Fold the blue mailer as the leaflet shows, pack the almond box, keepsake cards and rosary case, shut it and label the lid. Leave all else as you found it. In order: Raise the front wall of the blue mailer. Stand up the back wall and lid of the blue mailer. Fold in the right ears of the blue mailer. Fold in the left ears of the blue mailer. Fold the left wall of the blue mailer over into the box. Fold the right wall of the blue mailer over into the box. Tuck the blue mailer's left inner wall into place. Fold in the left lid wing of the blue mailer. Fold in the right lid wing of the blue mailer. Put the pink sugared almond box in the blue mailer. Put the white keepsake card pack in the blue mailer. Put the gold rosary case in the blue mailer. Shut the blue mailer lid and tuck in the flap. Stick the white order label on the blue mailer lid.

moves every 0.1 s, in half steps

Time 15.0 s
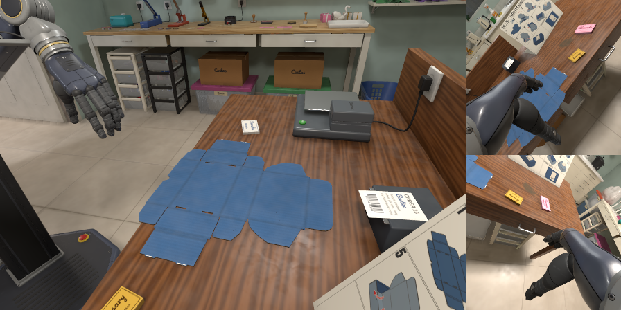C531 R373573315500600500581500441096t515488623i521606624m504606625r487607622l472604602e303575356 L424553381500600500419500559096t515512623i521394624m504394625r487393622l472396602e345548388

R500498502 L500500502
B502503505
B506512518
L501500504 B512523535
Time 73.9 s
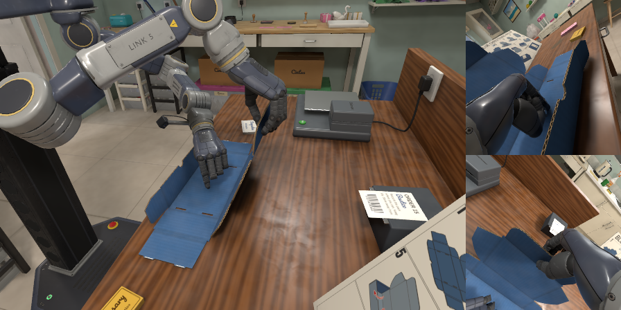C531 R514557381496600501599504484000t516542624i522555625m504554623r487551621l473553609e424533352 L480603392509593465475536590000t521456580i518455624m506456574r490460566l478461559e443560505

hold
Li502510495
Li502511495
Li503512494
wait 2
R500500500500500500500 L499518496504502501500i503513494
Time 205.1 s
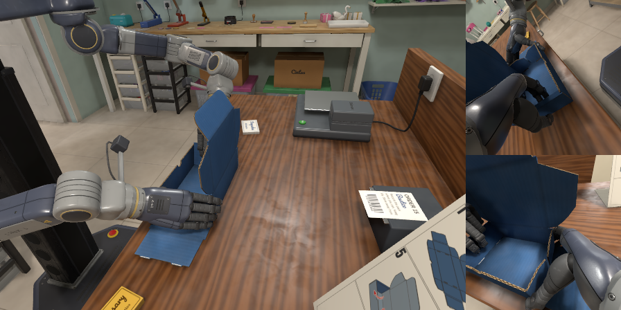C531 R471599371516571569597500477096t513477617i522620614m505616622r489611619l472610598e363589332 L481595419500600500527500596031t515476625i524431626m506431625r489459574l479461560e450542508

Lr500499502
Lr500501496
L498500500t500494500i500506500m500504500r501502491
L498498498
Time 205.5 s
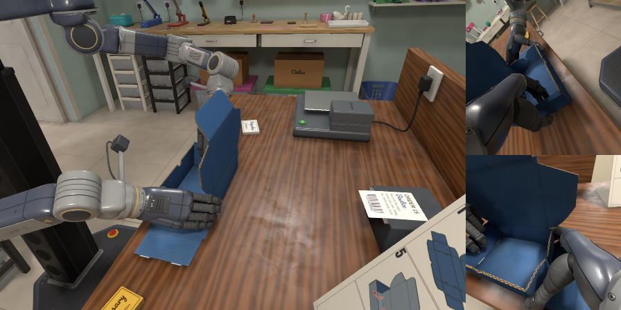C531 R471599371516571569597500477096t513477617i522620614m505616622r489611619l472610598e363589332 L480595419500600500527500596026t515473625i524433626m506433625r490459569l479461560e450542508

L497498495t500494500i500501500m500504501
L497496493t500495500m500505500
L497496493t500496500m500505500
Lt501493498i499506499m500503499
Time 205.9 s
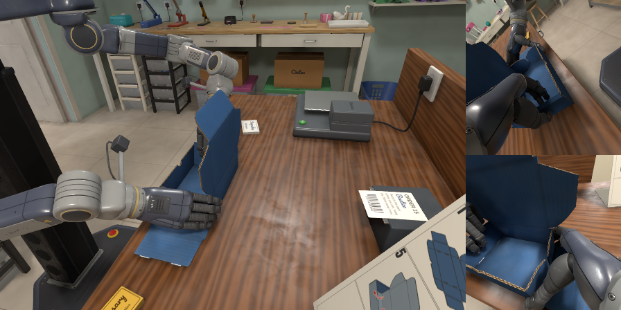C531 R471599371516571569597500477096t514477617i522620614m505616622r489611619l472610598e363588332 L480594418500600500527500596021t515470625i524433626m506437626r490460566l479461560e450542507

Lt502481493i498512497m500507496r500500497l500500498
Lt503471488i498516495m500512494
Lt503471487i498513495m499511494r500500497l501500497
Lt503474488m499509496r500500497
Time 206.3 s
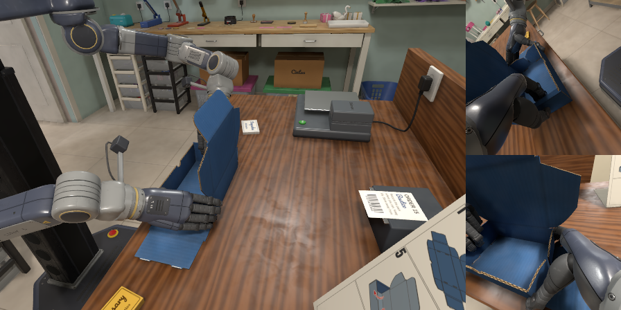C531 R471599370516571569597500477096t512477617i521620614m505616622r489611619l472610598e363588331 L481595418500600500527500596004t515462622i523443623m506443622r491460563l479461557e450542507

Lt503476490i499509497l501499497
Lr499500497
Lm500508497r499500497l500500498
Ll500500498
Li498510496r500499497l500500498
